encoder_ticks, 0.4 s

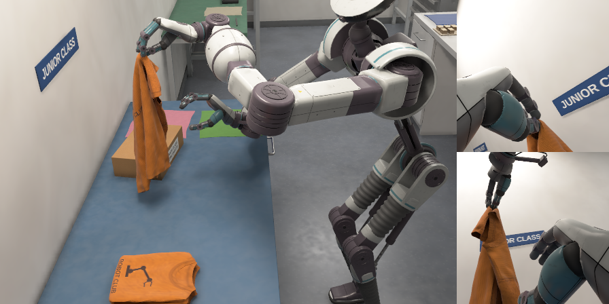R joints 64 38 -65 124 -59 -73 123, 720 -44 1092, 94 31 -13, 29 -51 81, 64, tips 21 16 153, 30 100 154, 6 100 155. L joints 120 25 -78 106 3 -102 76, 846 29 1369, 77 29 -57, -54 -19 -82, 0, tips 23 -52 153, 31 -70 154, 6 -61 154. Torso joints 454. Base. Camera 759 1588 1892, -9 -86 -51, -99 13 -4
2775,2481,1305,3454,1374,1217,3446,64,21,16,153,30,100,154,6,100,155,3419,2337,1163,3258,2087,892,2917,0,23,-52,153,31,-70,154,6,-61,154,454,0,0,2048

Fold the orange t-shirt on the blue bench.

2754,2365,1325,3408,1317,1092,3466,64,21,16,153,30,100,154,6,100,155,3419,2337,1162,3258,2087,892,2917,0,24,-77,142,29,-55,148,7,-53,150,455,0,0,2048
